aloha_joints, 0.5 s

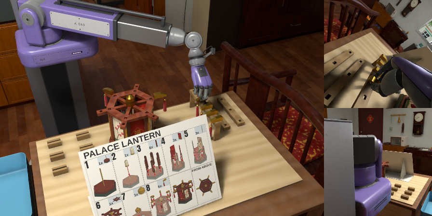R joints -54 85 184 -31 -69 60, 540 541 935, -6 -6 -100, 100 0 -6, 9, tips 15 35 124, 23 59 122, 4 59 121, -9 31 78, -18 32 70. Torso joints 703. Base. Camera 1522 -26 1803, -72 28 -64, 37 93 -1
[-0.941, 1.481, 0.184, -0.536, -1.197, 1.051, 0.09, 0.015, 0.035, 0.124, 0.023, 0.059, 0.122, 0.004, 0.059, 0.121, -0.009, 0.031, 0.078, -0.018, 0.032, 0.070, 0.703, 0.000, 0.000, 0.000]

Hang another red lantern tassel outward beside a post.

[-0.859, 1.538, 0.156, -0.487, -1.143, 0.791, 0.00, 0.016, 0.055, 0.117, 0.022, 0.050, 0.119, 0.004, 0.050, 0.117, -0.009, 0.031, 0.078, -0.018, 0.033, 0.071, 0.703, 0.000, 0.000, 0.000]
